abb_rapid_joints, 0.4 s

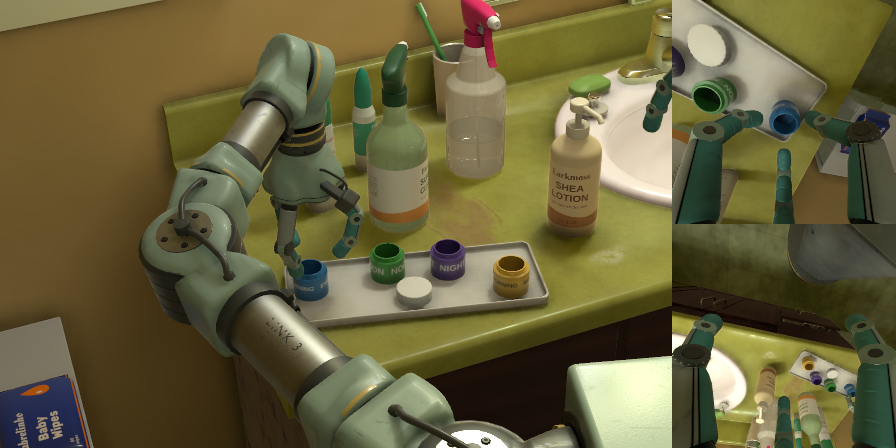R joints 124 23 -88 90 -107 132 113, 444 -92 255, 0 0 -100, 0 100 0, 142, tips 0 -82 147, 71 41 147, -71 41 147. L joints 95 40 -80 69 -139 130 134, 594 327 67, 0 0 -100, -89 46 0, 54, tips 0 36 147, 31 -18 146, -30 -17 146. Torso joints 247. Base. Camera -518 310 853, 83 -1 -56, -6 -100 -6
T_ROB_R: MoveAbsJ [124.0,23.5,-88.0,89.6,-106.6,132.2,112.5], vmax, fine, tool0;
T_ROB_R: g_MoveTo 142.1;
T_ROB_R: Set_thumb [0.0,-81.8,146.7];
T_ROB_R: Set_index [70.7,40.8,146.7];
T_ROB_R: Set_middle [-70.7,40.8,146.7];
T_ROB_L: MoveAbsJ [94.7,40.0,-79.9,68.5,-138.9,130.1,133.9], vmax, fine, tool0;
T_ROB_L: g_MoveTo 54.4;
T_ROB_L: Set_thumb [0.0,35.6,146.6];
T_ROB_L: Set_index [30.8,-17.7,146.2];
T_ROB_L: Set_middle [-30.1,-17.2,146.1];
Set_torso [247.3];
Set_base [0.0,0.0,0.0];

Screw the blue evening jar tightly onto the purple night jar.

T_ROB_L: MoveAbsJ [93.4,40.2,-79.2,68.5,-138.8,129.0,134.3], vmax, fine, tool0;
T_ROB_L: g_MoveTo 54.5;
T_ROB_L: Set_thumb [0.0,35.8,146.7];
T_ROB_L: Set_index [30.3,-17.5,146.2];
T_ROB_L: Set_middle [-30.3,-17.4,146.2];
Set_base [0.2,0.0,0.0];
